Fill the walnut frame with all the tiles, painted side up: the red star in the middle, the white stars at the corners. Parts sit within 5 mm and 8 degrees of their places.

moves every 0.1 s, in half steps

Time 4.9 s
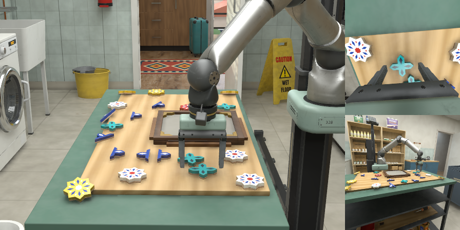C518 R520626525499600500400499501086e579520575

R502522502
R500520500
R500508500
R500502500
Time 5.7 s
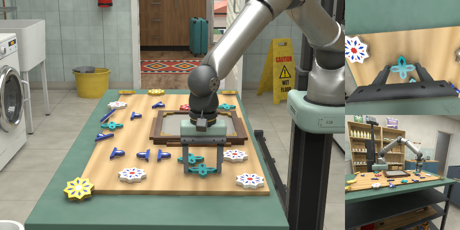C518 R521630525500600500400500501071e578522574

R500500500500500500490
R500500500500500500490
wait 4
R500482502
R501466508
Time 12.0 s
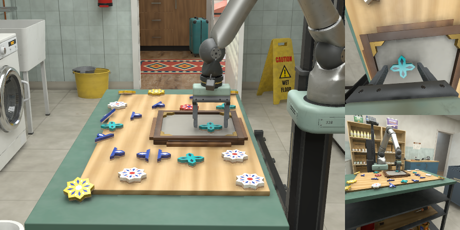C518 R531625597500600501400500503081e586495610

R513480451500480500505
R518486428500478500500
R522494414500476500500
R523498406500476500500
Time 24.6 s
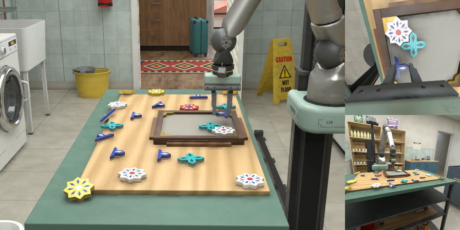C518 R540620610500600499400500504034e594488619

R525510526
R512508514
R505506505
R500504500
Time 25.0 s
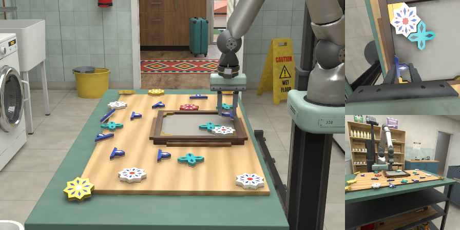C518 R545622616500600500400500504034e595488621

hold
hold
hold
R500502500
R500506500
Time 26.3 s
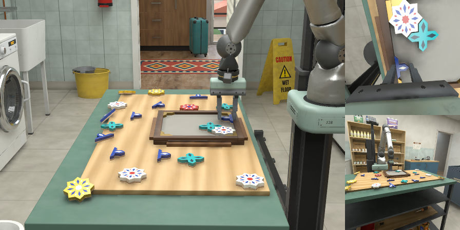C518 R545625616500600500400500504044e592489620

R500500500
hold
hold
hold
R498492502
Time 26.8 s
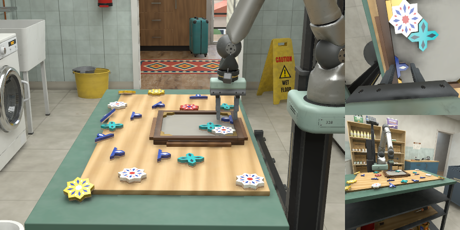C518 R545625616500600500400500504043e592489620

R493484505500502500500
R479482519500508500500
R462486537500512500505
R444492555500514500500
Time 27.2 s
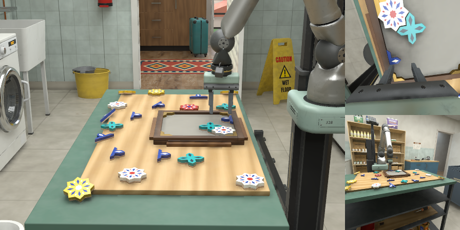C518 R539622621500600500401500510048e592489622

R432494565500514500500
R428498569500514500500
R428500571500514500500
R428500571500516500500
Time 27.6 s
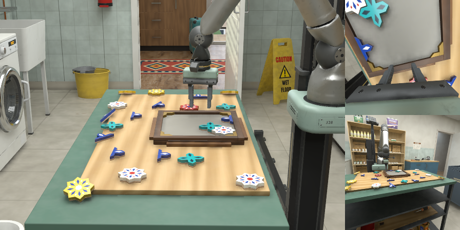C518 R523621637500600499402501522048e582493626

R428500569500516500500
R428500569502514500500
R426500568502514500500
R428500569500514502500
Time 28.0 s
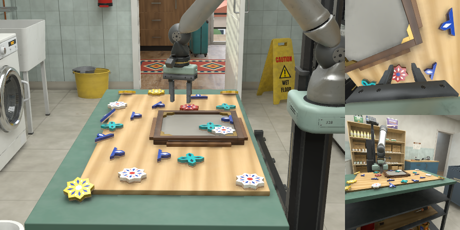C518 R508621650501600500405501531048e572501632

R430502569500514502500
R435504562500514500500
R444510553500514500500
R460514539502514502500
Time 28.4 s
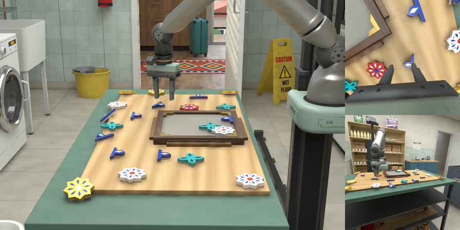C518 R493623665501600500410501543048e562510638

R477516523502512502500
R486514510
R495510505500502500500
R500504502
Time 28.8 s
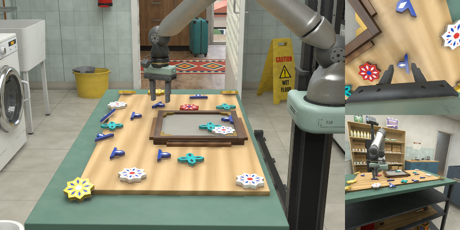C518 R490625667500600500411500547048e558514639

hold
hold
R500506500500498500500
R500514500500496500500
R500518500500496500500
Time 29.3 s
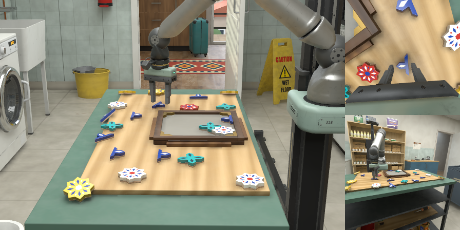C518 R490627667500600500411500545048e558515639

R500516500
R500512500
R500506500
R500502498
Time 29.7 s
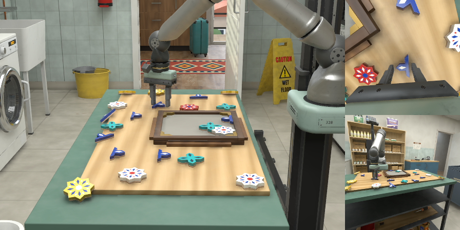C518 R490629667500600500410500545048e557516640

R500500498500500500460
R500500500500500500460
R500500500500500500462
R500500500
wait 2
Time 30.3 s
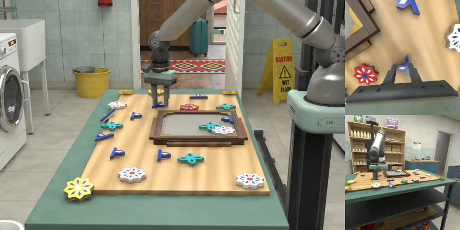C518 R490629667500600500410500545034e557516640

R502482498500502500500
R505466497500506500500
R516462486500518500500
R528468474500530500500
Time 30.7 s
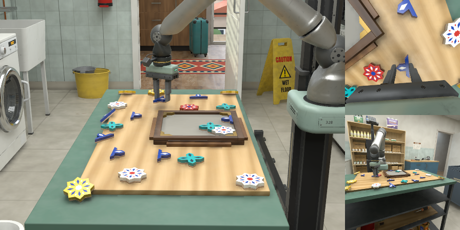C518 R493623665500600500415500553034e560512638

R542478461500536500500
R551488453500538500500
R553494451500538500500
R555498451500536500500
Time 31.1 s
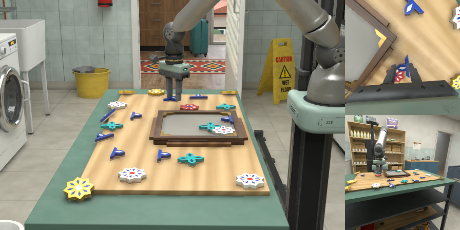C518 R504620655499600500434499575034e568504630

R553500451498536498500
R554500449498536498500
R554500449500536500500
R556500449500538500500
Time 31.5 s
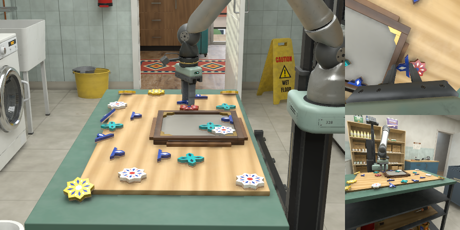C518 R516620644499600500458500591034e576498623

R553500451500538498500
R551500451500536498500
R549502456500536500500
R542504461500536500500
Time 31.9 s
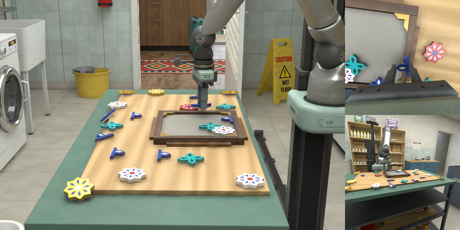C518 R528621633499600500486500599034e584494616

R530506472498532498500
R518506484498526500500
R509506493500516500500
R503504496
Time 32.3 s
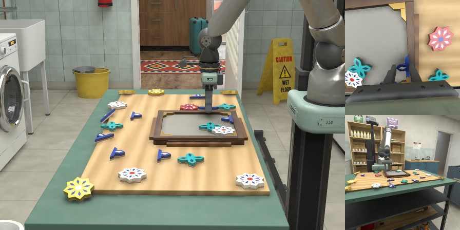C518 R531622630500600500502500600034e586493613

R500502498
hold
hold
R500502500
R500504500498502500500
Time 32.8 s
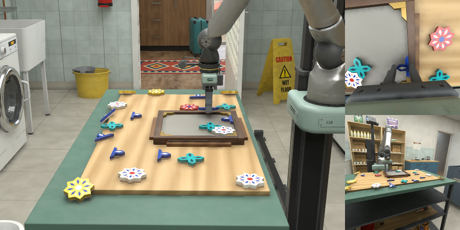C518 R531623630500600499502501600034e586494613

R500508500
R500508500
R500508498
R500508500
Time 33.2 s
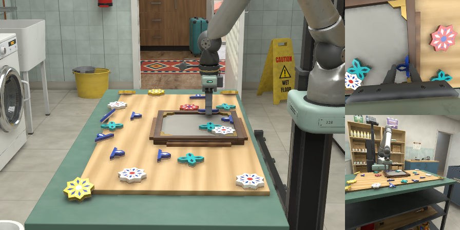C518 R531624630500600499503501600034e585494613

R500508500
hold
R500502500500500502510
R500500502500500502509
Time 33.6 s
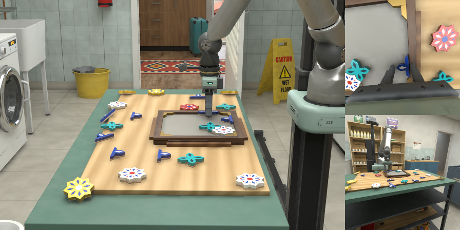C518 R531625630499600499503501600044e584495613

hold
hold
hold
hold
R498492500
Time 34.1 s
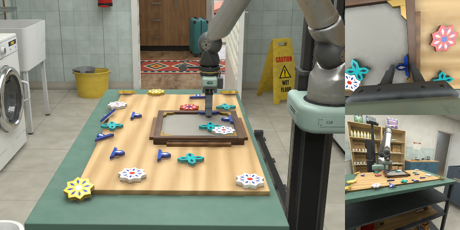C518 R531625630499600499503501600043e584495613

R494486501
R473484502
R449486505502500500503
R428490508
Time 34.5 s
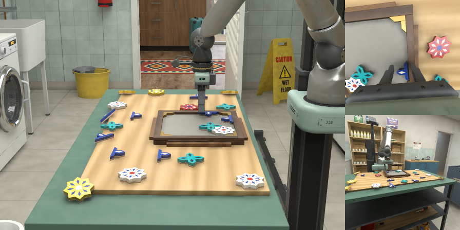C518 R525622631499600499503501600047e583495613

R414494510
R407498513500498498500e443544490
R406500511
R406502511
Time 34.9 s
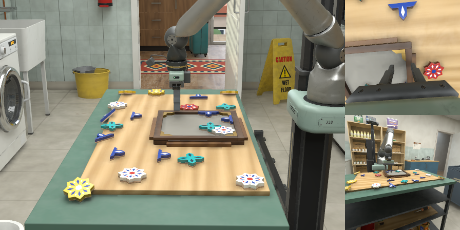C518 R503621633501600500502500600046e571505611

R408502511
R408500511
R408500511
R418504511
